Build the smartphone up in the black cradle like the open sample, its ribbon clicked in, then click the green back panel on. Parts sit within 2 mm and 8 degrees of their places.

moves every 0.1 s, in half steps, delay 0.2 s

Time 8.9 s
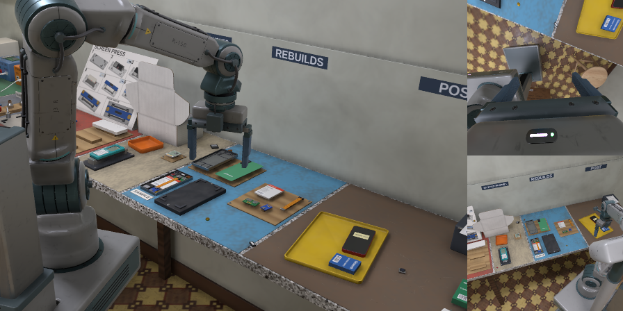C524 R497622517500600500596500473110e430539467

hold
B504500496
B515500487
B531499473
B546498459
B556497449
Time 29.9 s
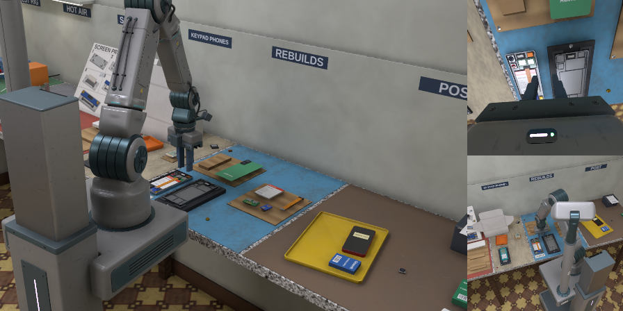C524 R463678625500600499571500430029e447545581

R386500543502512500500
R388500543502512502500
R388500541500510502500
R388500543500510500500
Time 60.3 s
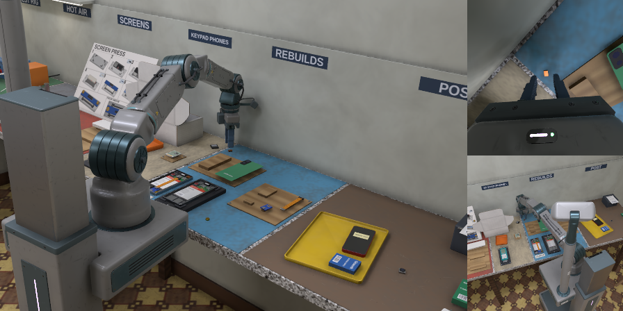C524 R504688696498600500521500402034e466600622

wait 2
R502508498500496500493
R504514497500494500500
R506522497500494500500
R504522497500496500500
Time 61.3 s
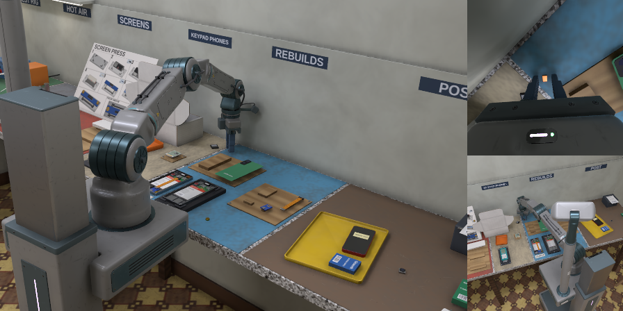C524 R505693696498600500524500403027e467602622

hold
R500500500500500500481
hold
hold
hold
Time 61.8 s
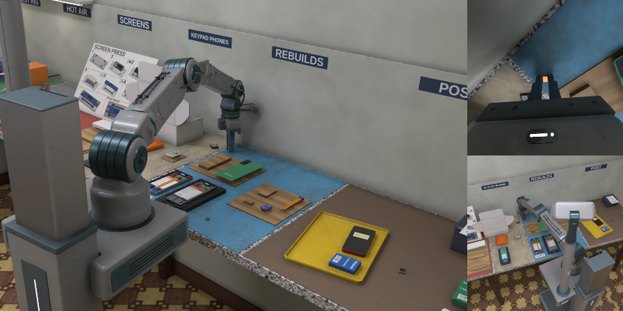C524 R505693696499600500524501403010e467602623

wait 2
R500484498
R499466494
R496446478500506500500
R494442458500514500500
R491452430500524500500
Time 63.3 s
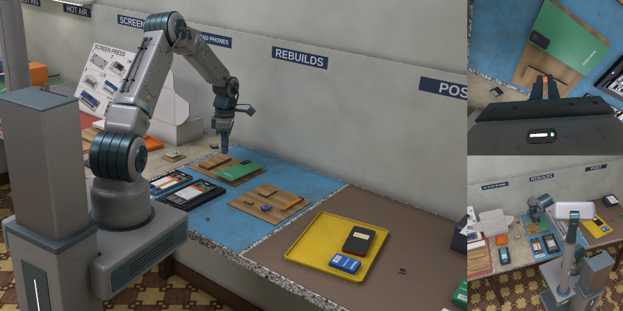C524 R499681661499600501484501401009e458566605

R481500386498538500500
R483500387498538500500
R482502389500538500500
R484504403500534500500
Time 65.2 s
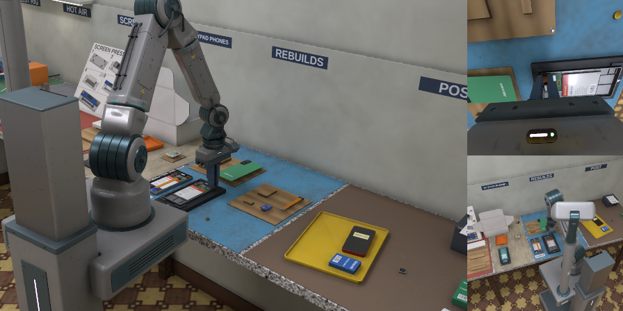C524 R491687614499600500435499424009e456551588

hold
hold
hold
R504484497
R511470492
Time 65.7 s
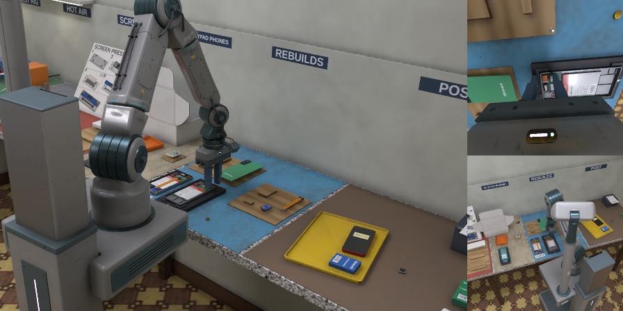C524 R491687614499600500435499424030e456551589

R528466477500498500500
R548478461500496500500
R573488444500494500500
R587496431500494500500
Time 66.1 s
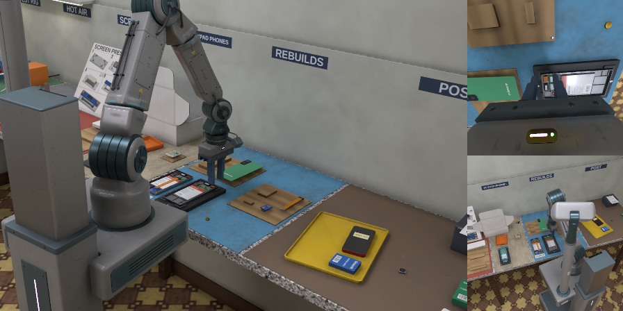C524 R496682610500600500436500423030e457548584

R594500424500494500500
R594500424500492500500
R596500425498492500500
R596500425498492500500
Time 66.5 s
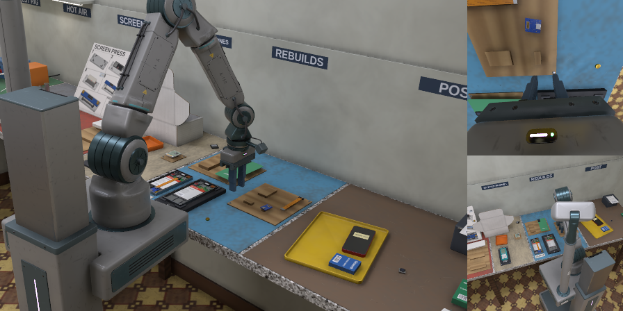C524 R514681596499600501440500420030e469549578

R596500425500492500500
R594500424500492498500
R594500424500492498500
R594500426500492500500
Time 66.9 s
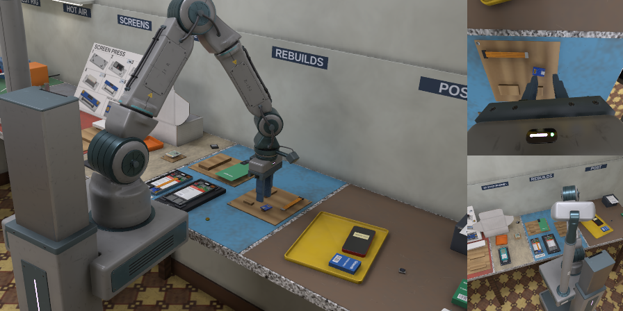C524 R531681583499600501444500417030e478551574

R596498425500492500500
R596498423500494500500
R594498426500494498500
R594500426498492498500
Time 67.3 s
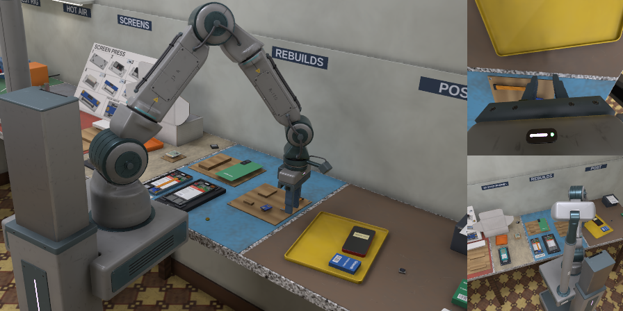C524 R550681567499600501449500414030e490555567

R594500426498492500500
R594500426500492500500
R596500425500492500500
R596500425500492498500
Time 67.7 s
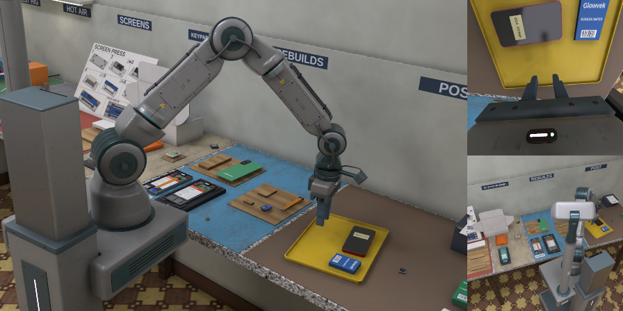C524 R569681552499600501453500412030e502563560

R594500428500492498500
R594500428500492500500
R594498428500492500500
R594500428500494500500
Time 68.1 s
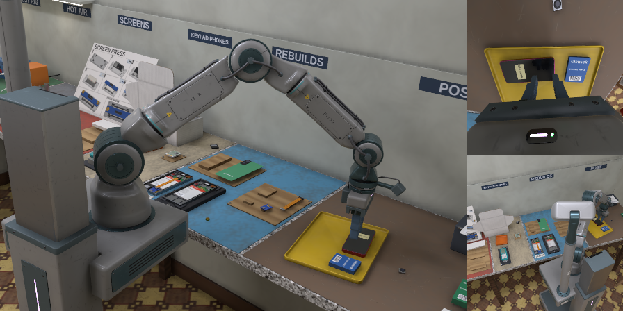C524 R591681535499600501459501409030e517576549

R588500435500494498500
R575504444500494498500
R556516461500494498500
R536530475
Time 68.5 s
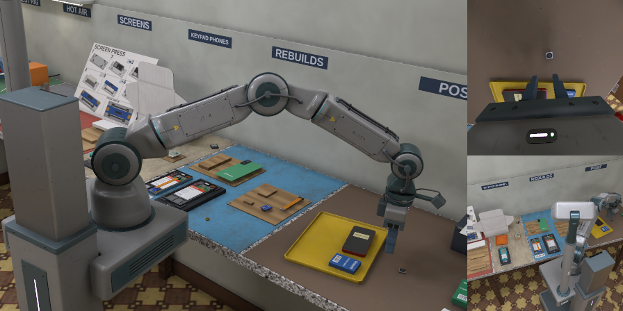C524 R608682522499600502463501407030e526593539

R519530490
R506522497
hold
hold
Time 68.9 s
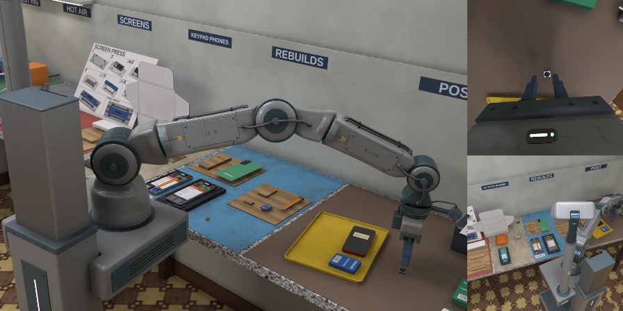C524 R613687518499600502464501407030e530603535

hold
hold
R500500500
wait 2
R497508496500496500500
R495518495500494500500
R495524495
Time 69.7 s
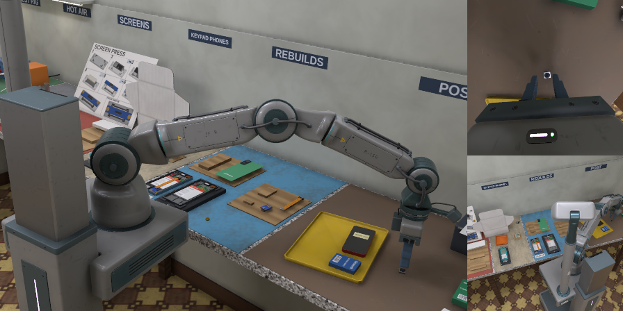C524 R612687518500600502464501407030e530603535

R497524496500498500500
R498520498
R498514500
R500506500
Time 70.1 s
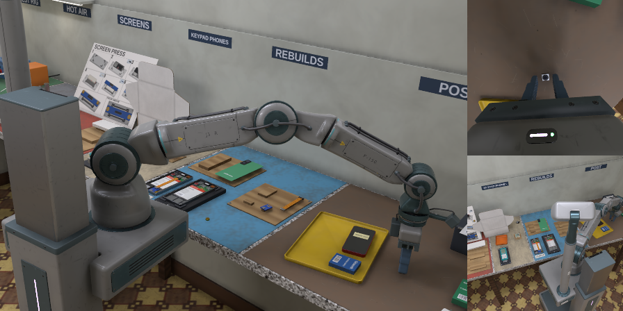C524 R612692517500600502466501406030e530605534

hold
hold
hold
R500498500500500500481
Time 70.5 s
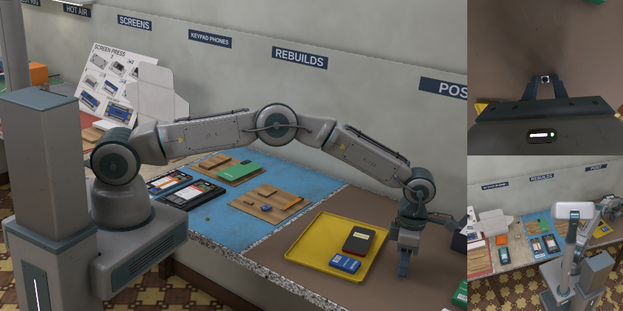C524 R612693517500600502466501406030e530605534

hold
hold
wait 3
R498482502
R493462505
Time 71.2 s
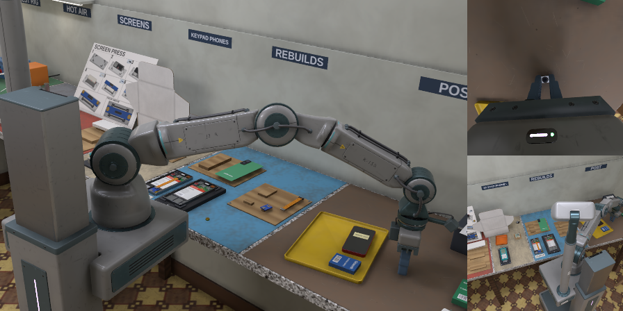C524 R612693517500600502466501406016e530605534

R479442516
R459440530500502500500
R436454550500506500500
R416476564500508500500
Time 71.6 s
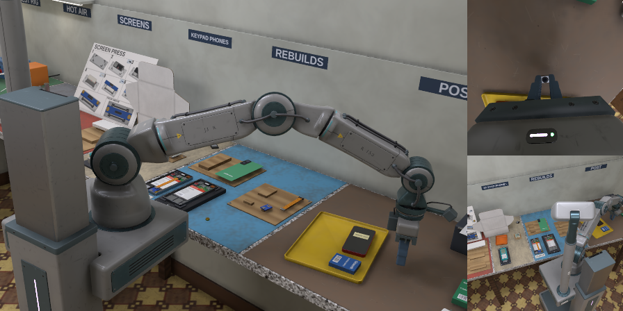C524 R609686519500600502466502406016e528599536

R406494572500508502500
R404498575500508502500
R402500575500508502500
R402500575500508500500
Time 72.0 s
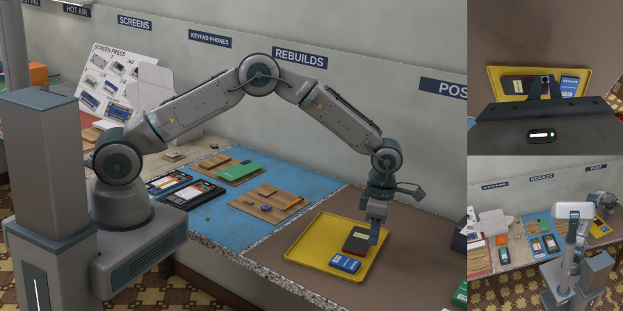C524 R590681534500600501461501408016e516576548

R402500575500508500500
R404500577500508500500
R404500577500508502500
R404500577500508502500
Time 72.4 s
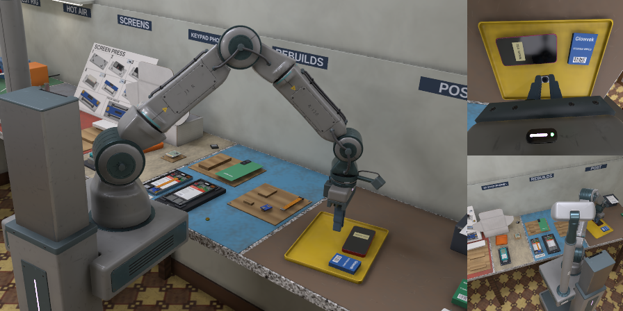C524 R571681550500600501456501410016e504564557

R404500575500508502500
R404500577500506500500
R404502577500506500500
R404502577500508500500
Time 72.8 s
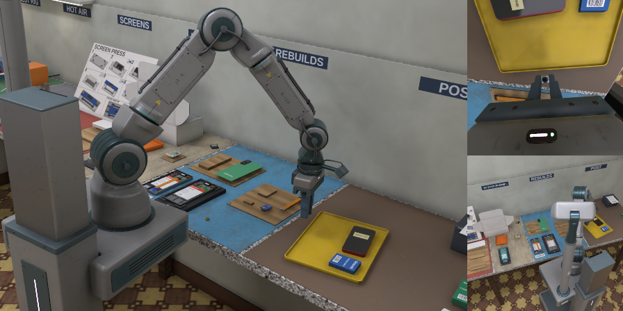C524 R552681565500600500452500412016e492556565

R404500577500508502500
R405500579502508502500
R402500577502508500500
R404500577500508500500
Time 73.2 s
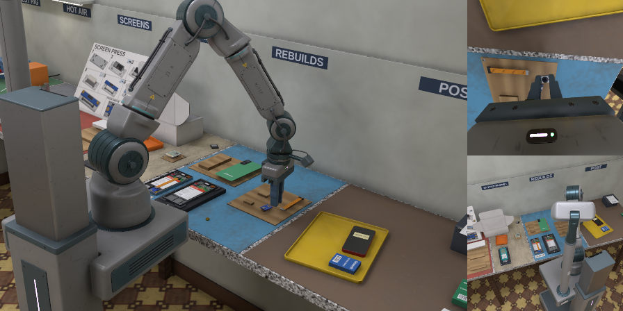C524 R535681579499600500448500415016e483552570

R404500577500508500500
R405500579500506502500
R404500577500506502500
R404500577500508502500
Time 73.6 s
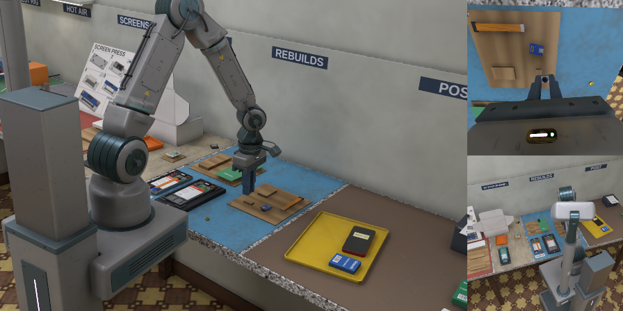C524 R513681596500600500443500418016e468548578

R405500579500508500500
R404500577502508500500
R413500571502506500500
R426504560500506502500
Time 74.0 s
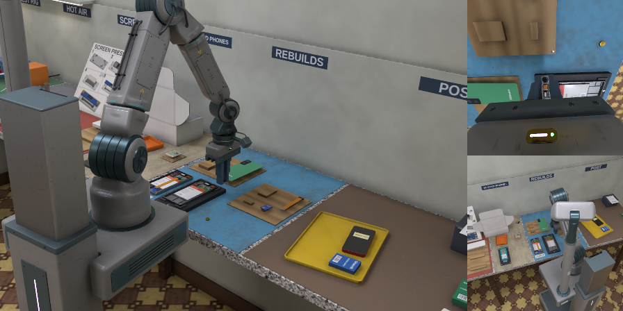C524 R494681612500600500438499421016e455548583

R445518545
R465532529500502500500
R484532513
R496522503
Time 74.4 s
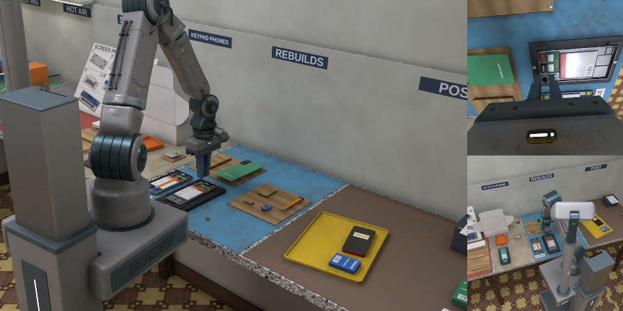C524 R482684621499600499436499423016e449550589

R500510500
hold
R500500500
hold
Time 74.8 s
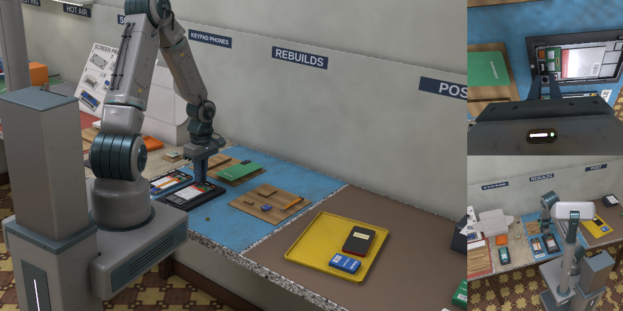C524 R481687622499600500436499423016e449552591

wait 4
R502498500
hold
R502500500
hold
hold
hold
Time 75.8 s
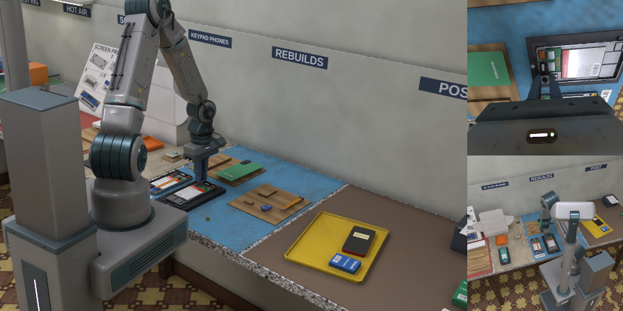C524 R482687621499600500436499423016e450552591

R500500500500500500521
hold
hold
hold
hold
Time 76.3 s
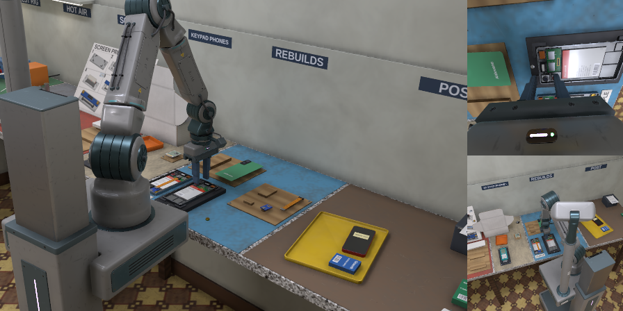C524 R482687622499600500436499423037e450552591

hold
R500484502500502500507
R504470511
R512466532500506500500
R521476557500512500500
R530488586500518500500
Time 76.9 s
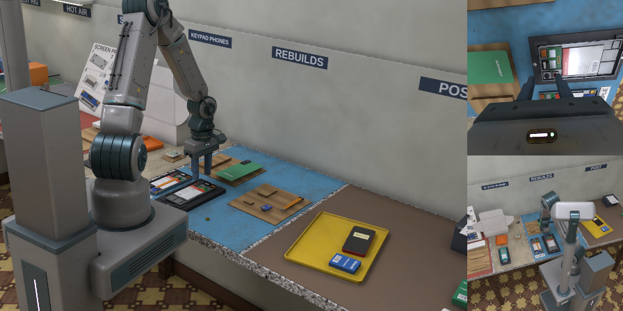C524 R483683624499600500435499424044e448551589

R536496605500520500500
R535500615500520500500
R532500618500522500500
R524498618502522500500
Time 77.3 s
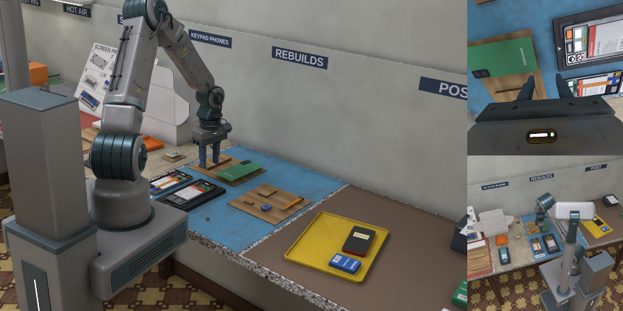C524 R488681640499600499426499432044e447556596

R516498619502522500500
R508498621502522500500
R500500622502522500500
R494500623502522498500
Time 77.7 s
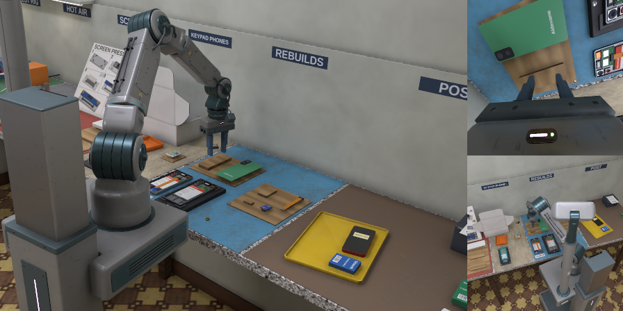C524 R493681667498600499416498446044e447571611

R490498622502520498500
R483498617502520500500
R483502607502518500500
R485514582502514500500
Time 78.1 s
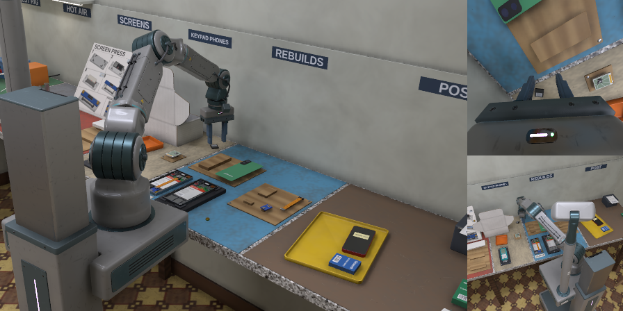C524 R492681691499600499409498459044e448589622

R488526559502510500500
R494530532
R498528513
R501516504
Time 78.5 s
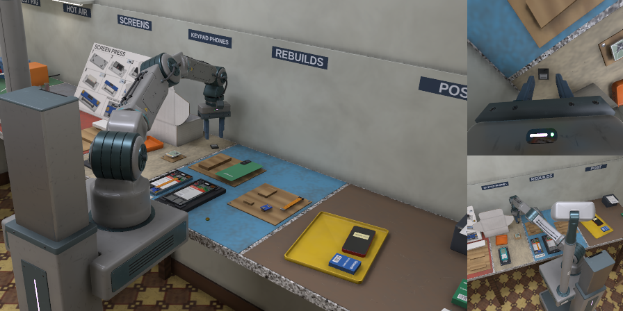C524 R489685703498600499406498467044e452602626

hold
R500500500
hold
hold
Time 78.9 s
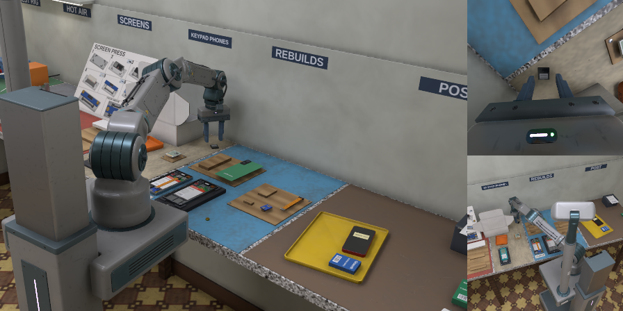C524 R489688704498600500406499467044e452606627

hold
R502506500500506500500
R506514499500512500500
R506524499500512500500
R504524499500508500500
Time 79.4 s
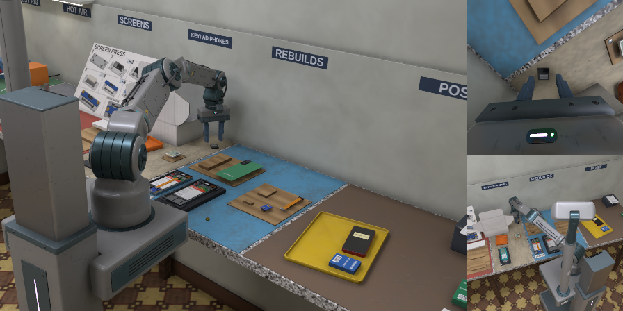C524 R489688704498600500405499469044e453607627

R502518500
R502512500
hold
R500502500
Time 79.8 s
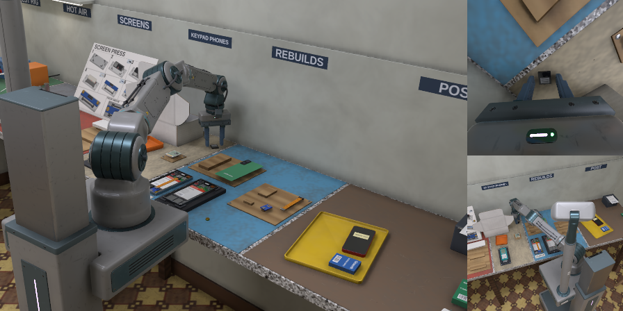C524 R490692704498600500404498474044e453609628

hold
R500500500
hold
R500500500500500500479
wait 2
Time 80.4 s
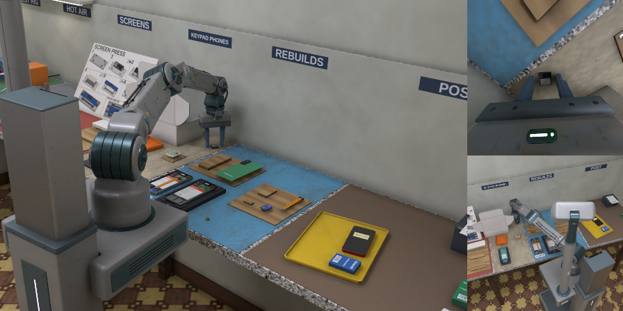C524 R490693704498600500404498474044e453609628

hold
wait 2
R500482498
R501462494500496500500
R507438474500484500500
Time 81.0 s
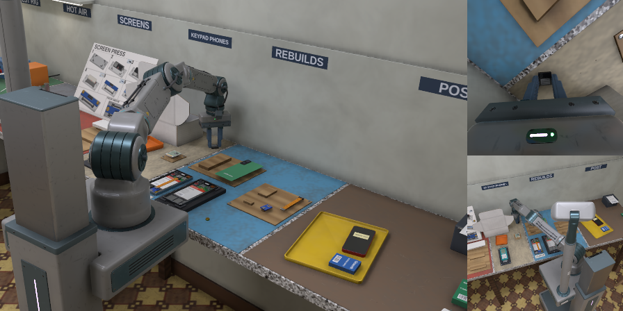C524 R490693704498600500404498474027e453609628

R513430451500472500500
R522444421498454500500
R524468396498438500500
R523490382498430500500
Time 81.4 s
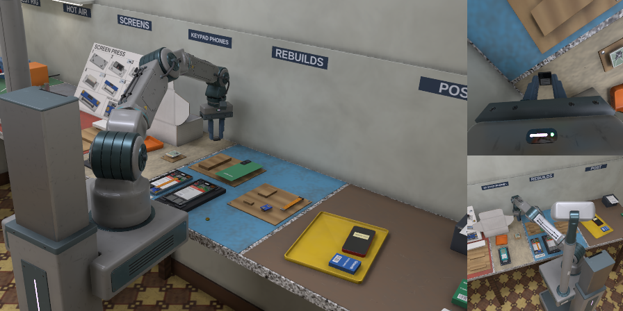C524 R492680695499600500410499456027e451592623

R518496377498428500500
R512502376496426501500
R505504375496426501500
R494502377498426500500
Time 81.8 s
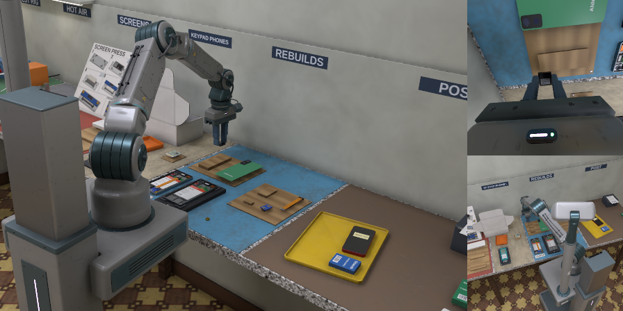C524 R496679672499600500442500419027e452572611

R483500377498426500500
R472500379498426500500
R462502383498426500500
R453502387498426500500
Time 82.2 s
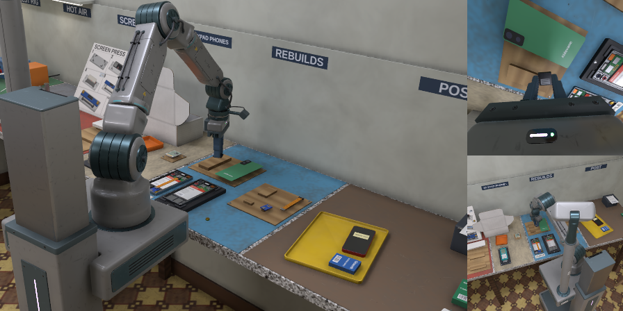C524 R493679647500600500490500401027e455558597

R445502390498428500500
R438502395498428502500
R435502400498428502500
R437512410498434502500
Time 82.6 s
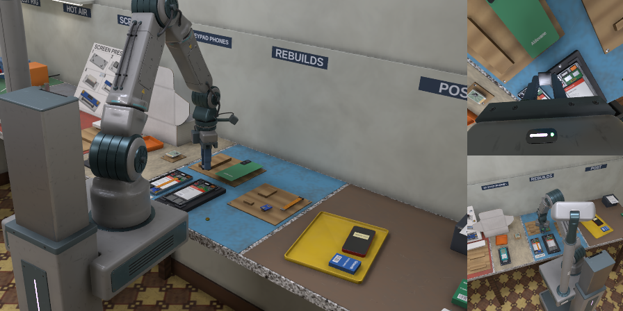C524 R482679625500600500540500408027e454548583

R444522425498444500500
R460524446498460500500
R474518468498474500500
R487510484
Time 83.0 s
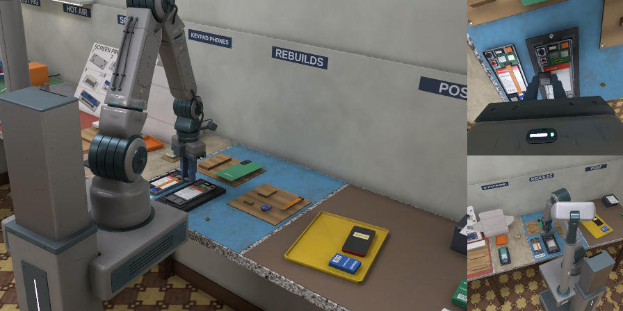C524 R471682611500600500570500429027e454544577

R497504496500496500500
R500500500
hold
hold
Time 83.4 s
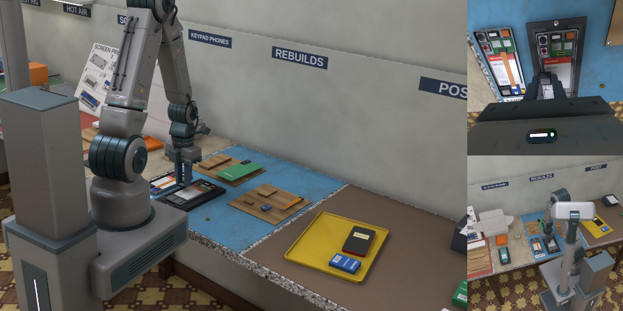C524 R469684608499600499576500435027e454544577

B495500501
B483500501
B469500501
R499498496 B461500501
B465500502
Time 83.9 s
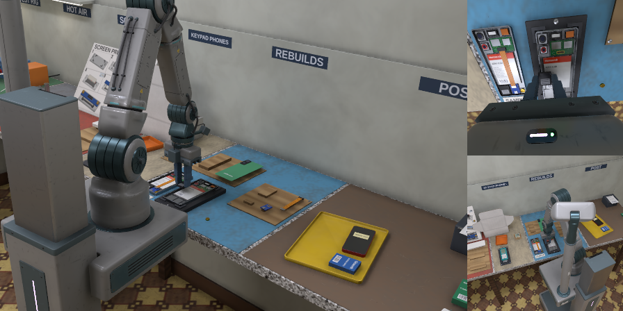C524 R468684607499600499576500435027e452544575

B480500502
hold
hold
hold
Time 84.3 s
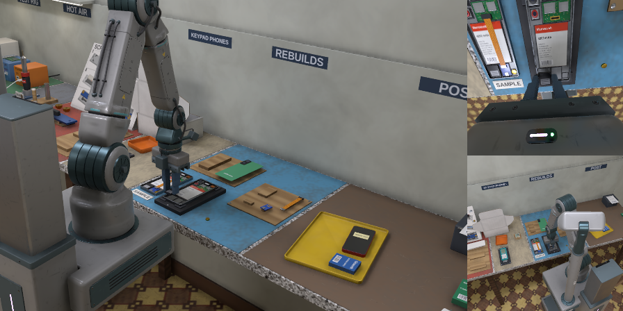C524 R461683595500600500576500435027e445544564

hold
hold
hold
R502508500 B500500500
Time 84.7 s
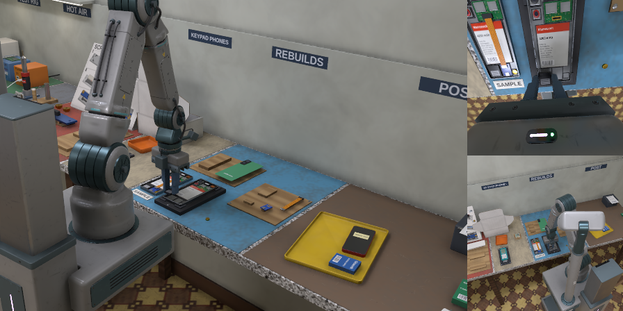C524 R461684596500600499576500435027e446544564

R502516498
R502520498
R502514500
R500508500
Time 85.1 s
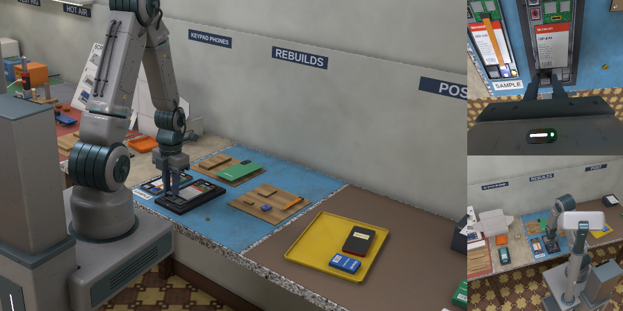C524 R461686595499600499576500435027e447545566

hold
hold
R500500500
hold
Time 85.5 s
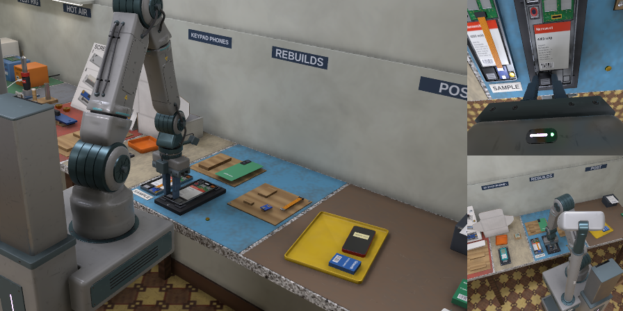C524 R461687595499600499576500435027e447546567

hold
hold
R500500500500500500510
R500500500500500500507
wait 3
